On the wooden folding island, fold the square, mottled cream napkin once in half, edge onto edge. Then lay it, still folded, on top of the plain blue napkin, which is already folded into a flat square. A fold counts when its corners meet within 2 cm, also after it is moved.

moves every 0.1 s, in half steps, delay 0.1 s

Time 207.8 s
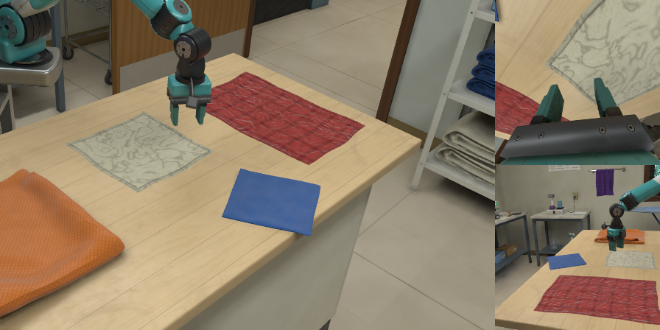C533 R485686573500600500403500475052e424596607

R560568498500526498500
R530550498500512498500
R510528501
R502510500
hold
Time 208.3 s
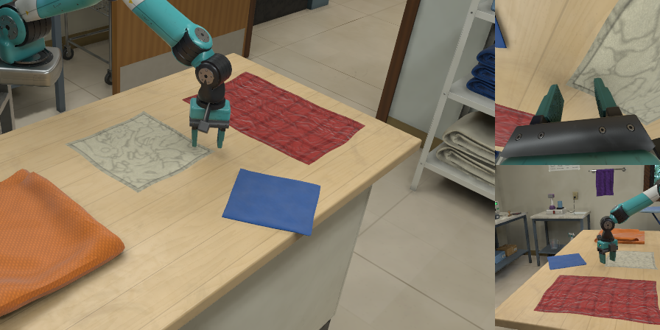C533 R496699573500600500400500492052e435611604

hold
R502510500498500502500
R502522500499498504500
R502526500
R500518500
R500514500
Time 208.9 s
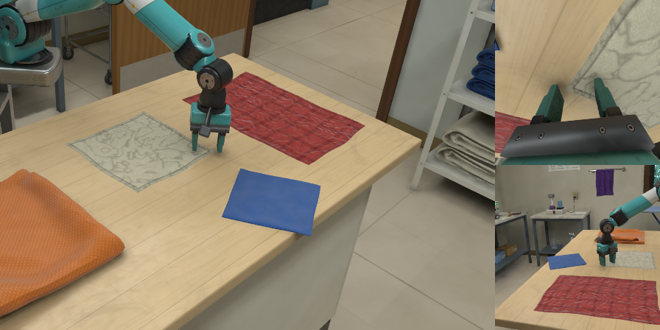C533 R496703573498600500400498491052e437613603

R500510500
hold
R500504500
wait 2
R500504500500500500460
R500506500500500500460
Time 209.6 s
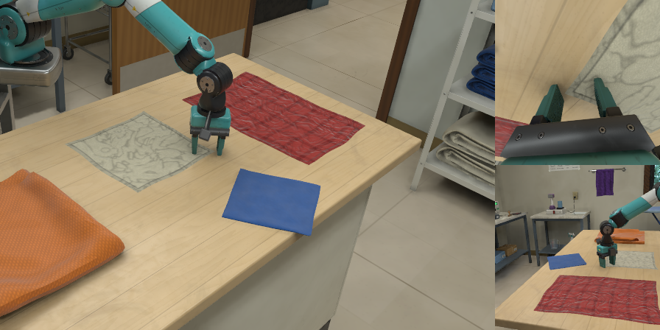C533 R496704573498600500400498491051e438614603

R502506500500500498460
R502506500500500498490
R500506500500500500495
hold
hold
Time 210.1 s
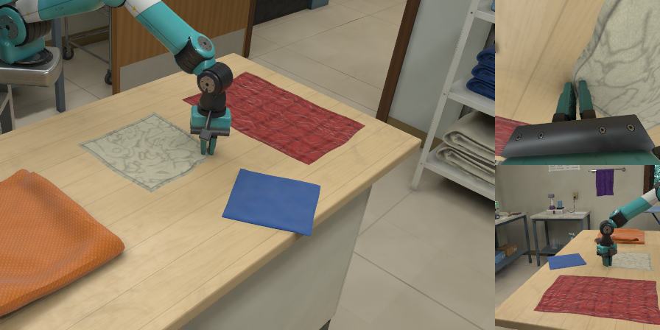C533 R496704573498600500400498491002e438614603

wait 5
R496494501502500500500
R492482499
R486468498502500498500
R480458501
R468450500500498498500
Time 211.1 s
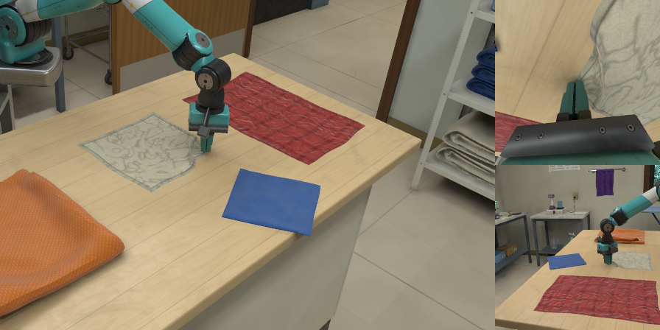C533 R495701572499600501400499491002e436611603

R456442500500494500500
R439440496500492500500
R429442493500490500500
R418448488500486500500
R413454483500482500500
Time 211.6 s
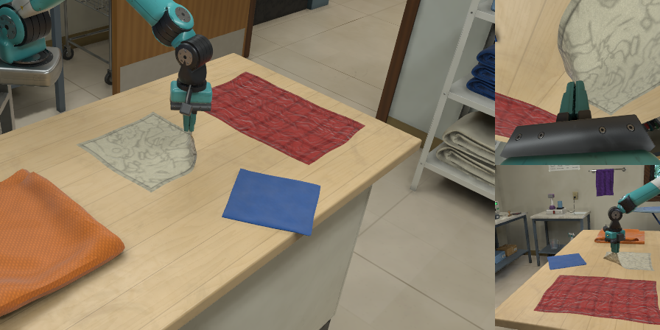C533 R482687572500600500401500486002e424597605

R412464475500478500500
R411470467500474500500
R412480457500464500500
R419488450500452500500
R432494440500446502500
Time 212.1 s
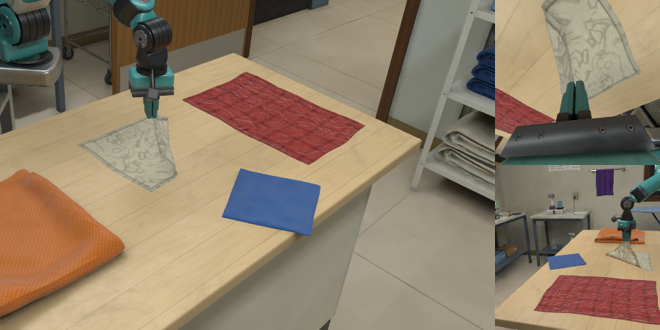C533 R459678565501600500407501464002e408585606

R444498429498440502500
R468506422498440500500
R487514417500440500500
R515518427500440500500
R541520446500440500500
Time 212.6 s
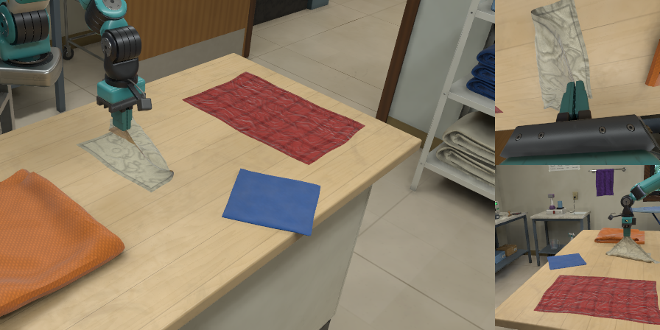C533 R447678546501600500436501423002e404588597

R570516477498444500500
R585514503498448500500
R578520512498446500500
R561534502500446500500
R530554482500456500500
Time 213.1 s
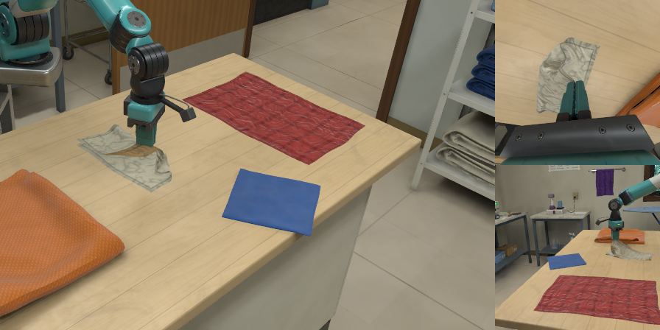C533 R464683540500600500483500402002e415599591

R508570465500466500500
R493568463500480500500
R494560471
R500546482500498498500
R503536492
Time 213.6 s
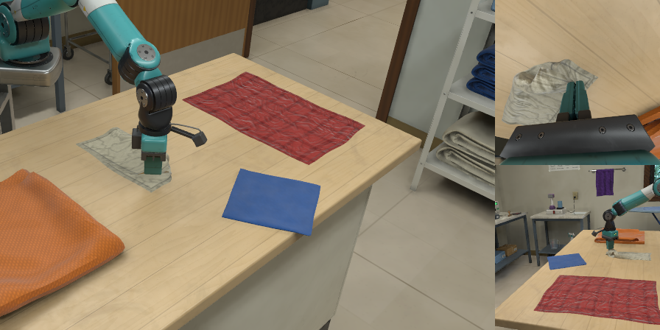C533 R467698534499600500509501400002e420611583

R504518498
hold
hold
hold
R500500502500500500517
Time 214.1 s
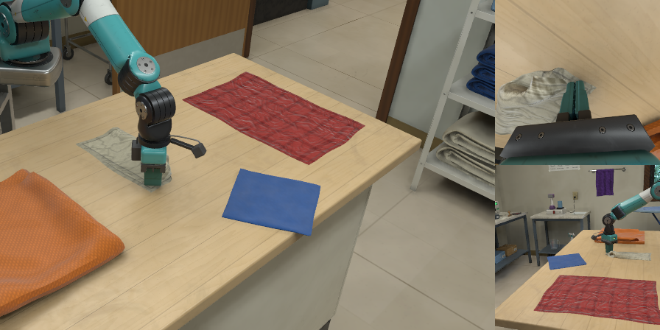C533 R467703532500600500509500400002e421614582

hold
hold
hold
R499498496
R502500482
R504502465498500502500
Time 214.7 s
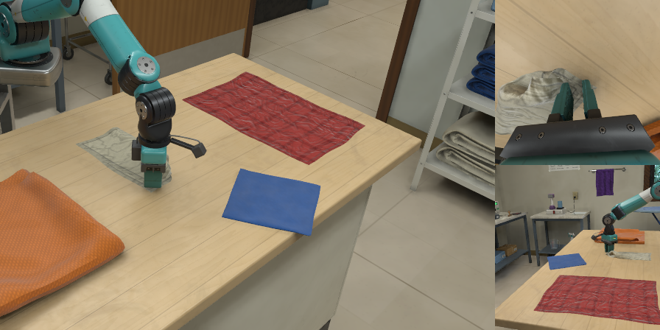C533 R467703532500600500509500400019e421614582

R504502455
R504498451
R502490453
R502480466
R498472500
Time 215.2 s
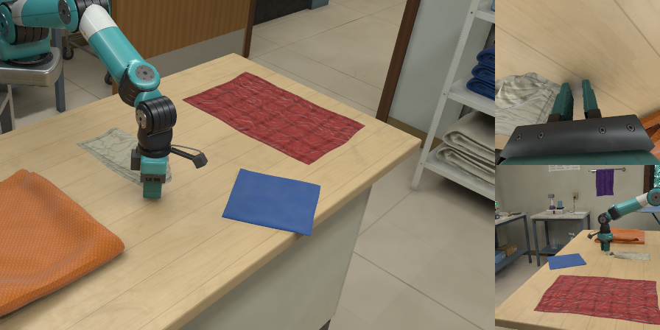C533 R468703521499600500509500400019e422622576

R492472535
R489480554
R486494550
R492500531
hold
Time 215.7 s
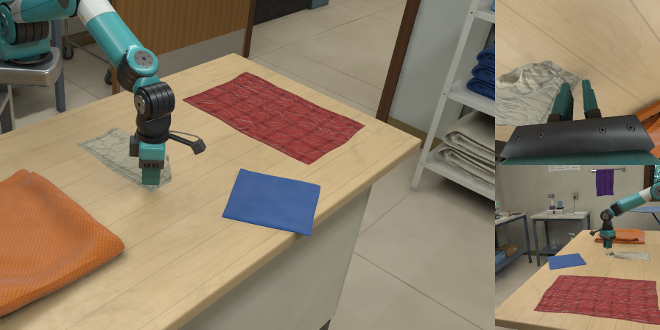C533 R466697528499600500509500400019e420613581

R500502502
hold
R502498500500498500482
R514488500502488498500
R529480504502472498500
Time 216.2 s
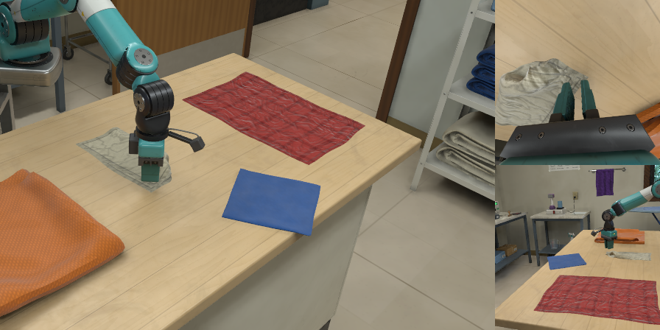C533 R466697530499600500509500400004e420612582

R541480509502448500500
R546482514500428500500
R545488518500418500500
R539492519500416498500
R537498521500414500500
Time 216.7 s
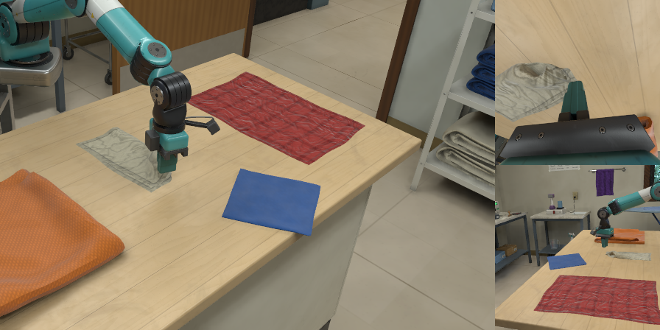C533 R476693532500600500555500417000e424615583

R533496524500414500500
R536500528500414500500
R530502526500416500500
R532504532500414500500
R529506537500414498500
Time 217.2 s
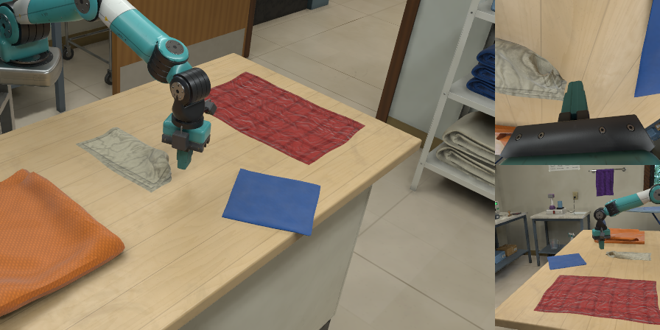C533 R485693539499600500598501478000e429618586

R528510547500416500500
R525512553500420500500
R519514554500442500500
R508514547500464500500
R502508530
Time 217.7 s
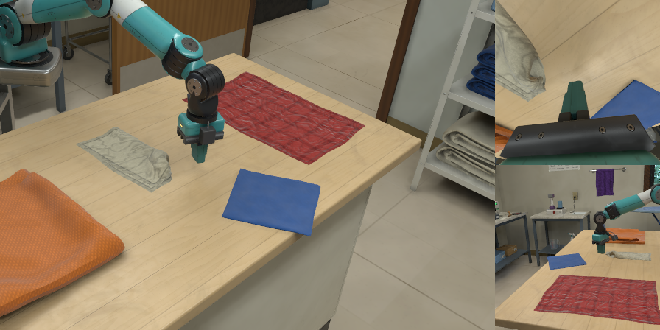C533 R492695551499600500588501547000e433617593

R499502510502496500500
hold
hold
R496494486498518500534
R490486471498536500500
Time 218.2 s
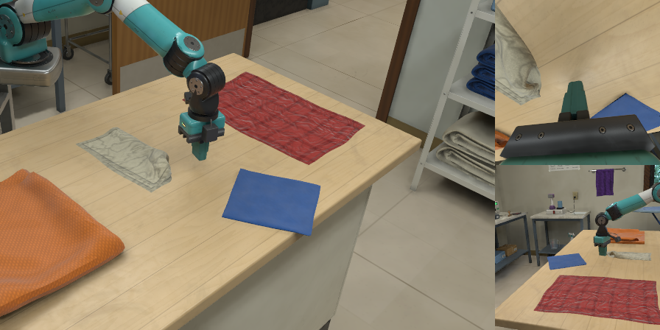C533 R492697554499600501585500553000e433615594

R483482462500558500500
R479484460500574500500
R475488463500582500500
R471490465498586500500
R470490470498586500500
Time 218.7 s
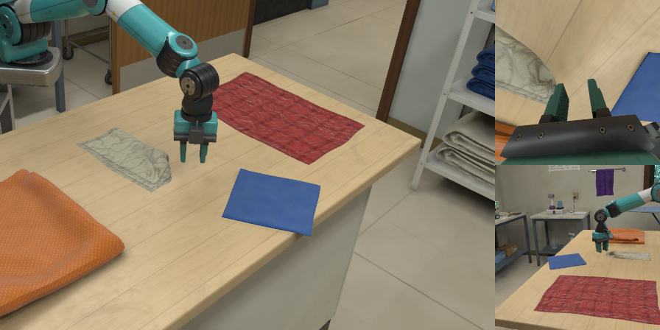C533 R488693546499600500600501503034e430615590

R470494474500586500500
R468498474500586500500
R469500476500586500500
R467502478500586500500
R465508478500586500500
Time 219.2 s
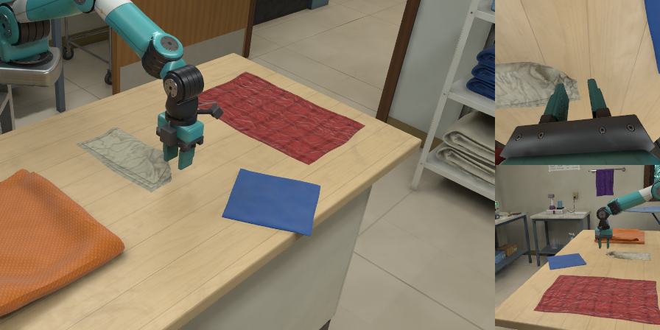C533 R479692538500600500573500432034e426613587

R461518477498586500500
R459526477498578500500
R461540483500554500500
R470550490500526500500
R483544496
